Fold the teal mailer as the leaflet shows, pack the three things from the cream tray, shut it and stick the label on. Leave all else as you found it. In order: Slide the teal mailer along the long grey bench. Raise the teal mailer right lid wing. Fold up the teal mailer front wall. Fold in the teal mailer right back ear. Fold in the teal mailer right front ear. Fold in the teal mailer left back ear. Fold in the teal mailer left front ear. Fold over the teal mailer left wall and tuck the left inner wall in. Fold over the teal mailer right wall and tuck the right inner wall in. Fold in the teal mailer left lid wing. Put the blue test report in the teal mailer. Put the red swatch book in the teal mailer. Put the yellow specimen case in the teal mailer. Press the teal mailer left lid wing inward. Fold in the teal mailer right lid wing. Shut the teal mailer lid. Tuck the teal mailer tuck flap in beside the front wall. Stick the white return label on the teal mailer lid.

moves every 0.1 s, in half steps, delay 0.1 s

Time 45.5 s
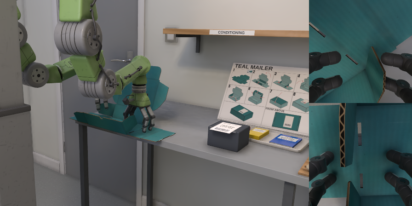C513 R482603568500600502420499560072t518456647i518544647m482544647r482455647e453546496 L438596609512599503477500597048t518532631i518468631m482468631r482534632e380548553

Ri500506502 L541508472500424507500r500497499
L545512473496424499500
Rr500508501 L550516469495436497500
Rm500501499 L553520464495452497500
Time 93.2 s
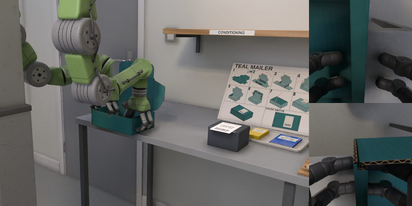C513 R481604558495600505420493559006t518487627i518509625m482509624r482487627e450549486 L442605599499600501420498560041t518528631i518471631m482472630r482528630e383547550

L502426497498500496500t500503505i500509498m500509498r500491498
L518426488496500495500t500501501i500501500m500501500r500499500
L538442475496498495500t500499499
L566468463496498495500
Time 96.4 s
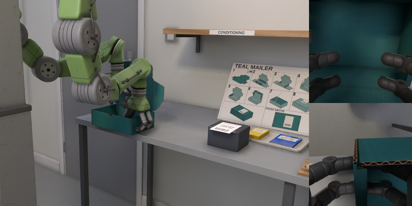C513 R481604558497600503420496560005t519488626i518510627m482510625r482488627e450549487 L457584591507600496420508560050t518533631i518467632m482466632r482532631e391542553

R576498523 L408486561502518504500
R579498522 L424482567499536497500
R579498522i500487492m500486491 L433482571498550492500
R574496523 L442482572500556490500
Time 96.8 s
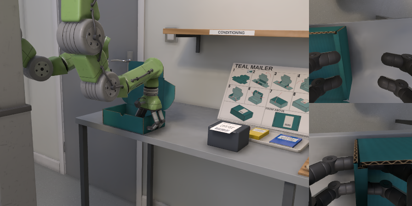C513 R495604562497600503420496559005t519488627i518510627m482510625r482488627e456547495 L439581603506600497428506569049t518533631i518467631m482468631r482532631e383541553

R554500527499500497500 L475486565501556491500
R530504530 L517492557506556492500
R512508522 L552498552508558491500
R503510509 L569500549511558488500
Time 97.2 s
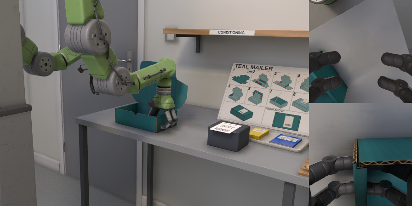C513 R507604568497600502420496559005t519488627i518510627m482510625r482488627e464544503 L434579617511599494461510592049t518533631i518467631m482468631r482532631e384538561

R498512499 L577502547511556488500
R498514496t500508495 L579504548511554488500
Rr500518487 L572502544509548490500
L560502536509542490500
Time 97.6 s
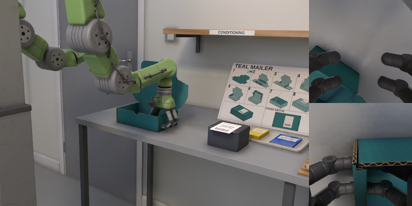C513 R508605569498600503420497559006t519488626i518510626m482510625r482488626e464544505 L449579627516599494501506600049t518533631i518467631m482468631r482532632e393533571

L537502520507526493500
hold
hold
L501498498
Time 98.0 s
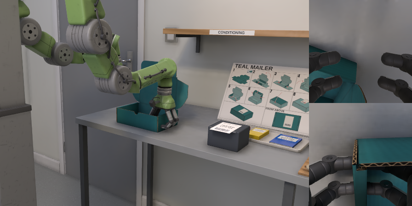C513 R508605569498600503420497559006t519488626i518510626m482510625r482488626e464544505 L457580632519598495521501598049t518533631i518467631m482468631r482532632e398530576

L504498498
L520500492
L539500481
L551500474
